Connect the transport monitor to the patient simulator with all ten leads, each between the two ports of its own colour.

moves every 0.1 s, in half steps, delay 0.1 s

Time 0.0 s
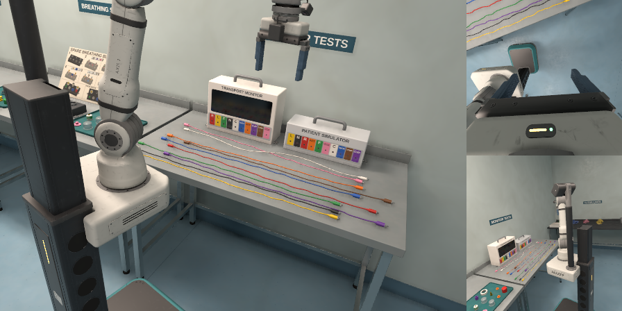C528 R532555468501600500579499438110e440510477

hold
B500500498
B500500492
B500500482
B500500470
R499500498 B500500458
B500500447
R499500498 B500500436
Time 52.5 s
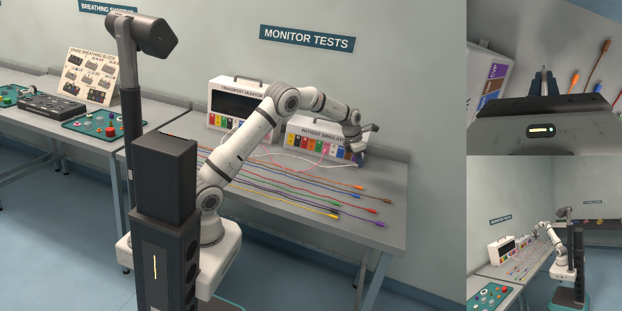C528 R645667562542590502506500400011e544586514

R459484518501464502500
R458486520502464499500
R459490522500464500500
R459494524500466500500
R460498526501466502500
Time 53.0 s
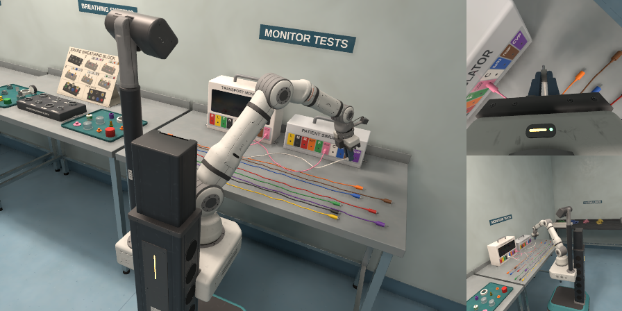C528 R634662567539591516539500408011e537579511

R461504530501464502500
R464508533500464500500
R470514535500464500500
R475516538500464500500
R482520540501464502500
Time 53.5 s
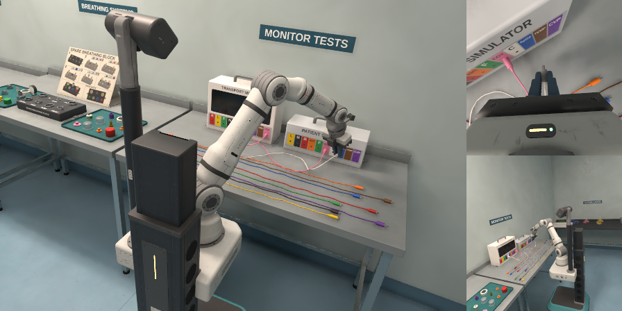C528 R624664575531591528567500426011e534577511

R490522539501464502500
R497522537502466499500
R500520532502470499500
R504514526500478500500
R504512518500484500500
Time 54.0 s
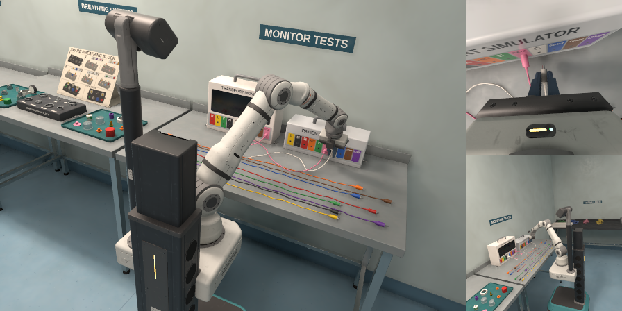C528 R621669585521591537587500451011e538582515

R503506509
hold
R500498500500500500500
hold
R500500500
R505500509
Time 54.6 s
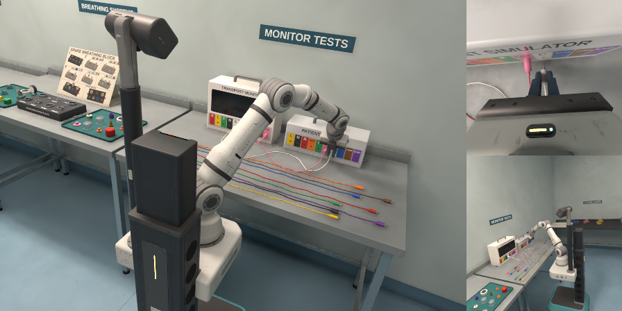C528 R622671588518591538591500458011e540584517

R510500518
R510500518
R508500512
R506500511
R506500513
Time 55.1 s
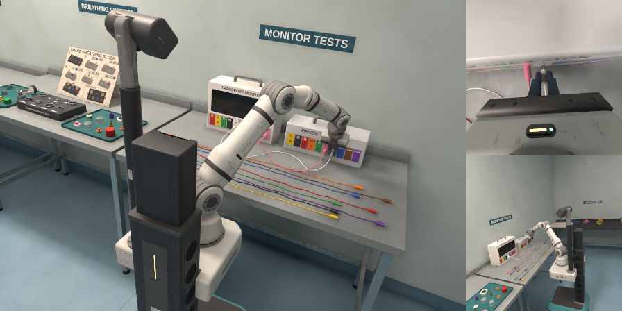C528 R624671592518591538591500458011e542586519

R506500513
R507500515
R508500516
R508500516
R507500515
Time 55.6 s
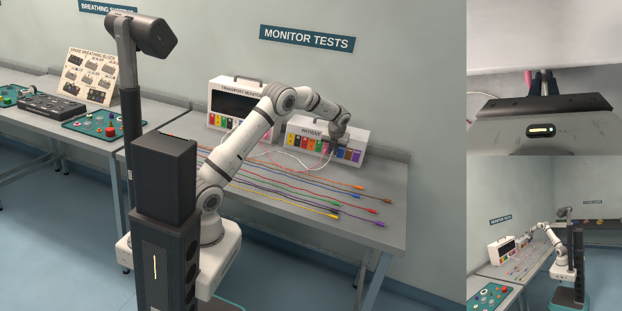C528 R625671594517591537591500458011e544588520

hold
R504500507
R500500500
R499500498
hold
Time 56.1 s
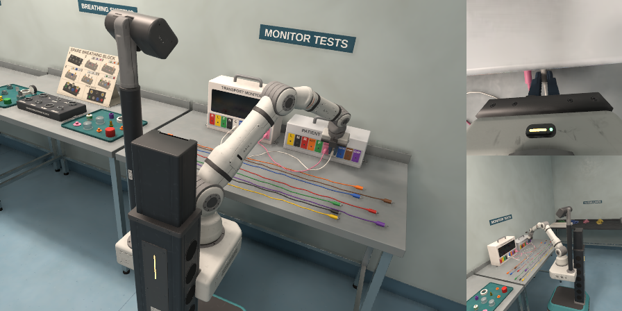C528 R625671594518591538590500457011e543588520

hold
R499500498500500500514
hold
hold
hold
R499488496
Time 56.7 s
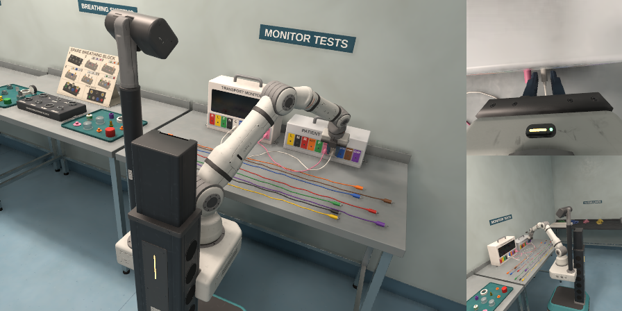C528 R625671593518591538590500457025e543588520

R494470489
R492460482500506500500
R494464475500516500500
R498470469500524500500
R502474461500532500500
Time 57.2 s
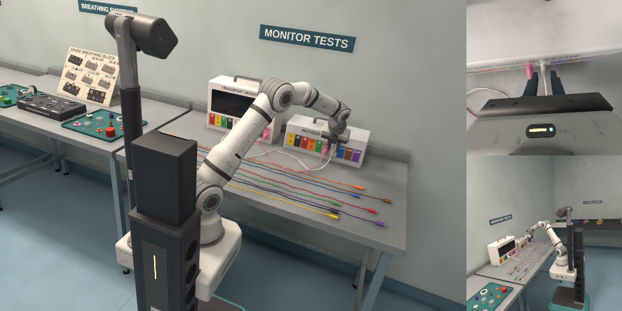C528 R623664590520591537588500453025e540583517

R506478456500536500500
R512482452500538500500
R515488451498538501500
R515492451498536501500
R517496450500536500500
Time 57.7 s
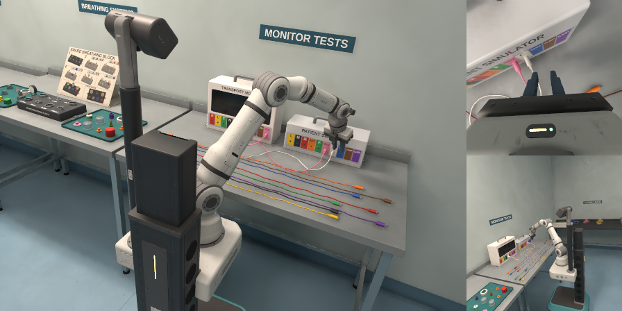C528 R626659578531591529568500426025e534578511

R517500450500538500500
R519504449497538499500
R520504451497538499500
R520506451500538500500
R520510453500536500500
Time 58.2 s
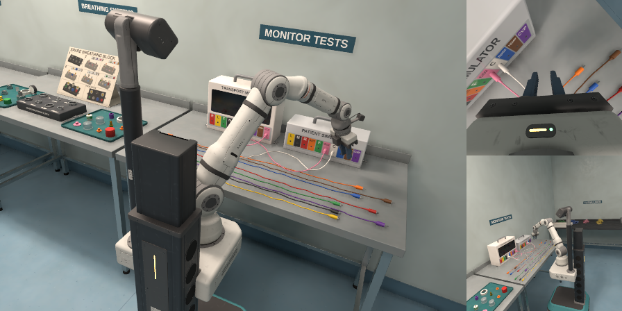C528 R631659564539591516538500408025e533576509

R520514453500536500500
R520516453500538500500
R518518454500538500500
R519522456499538498500
R518526458497538499500
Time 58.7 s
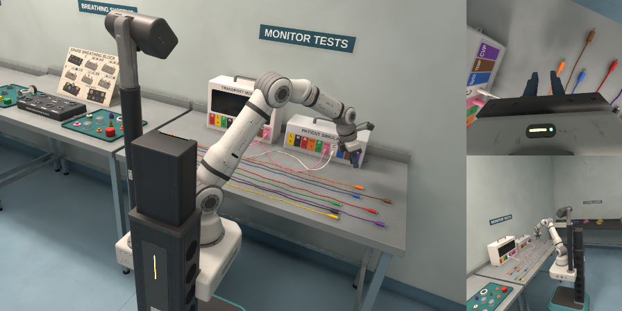C528 R636663551542591502504500400025e536577507

R517530463498536501500
R515532468500536500500
R512534473500534500500
R506530481500528500500
R503526491500520500500
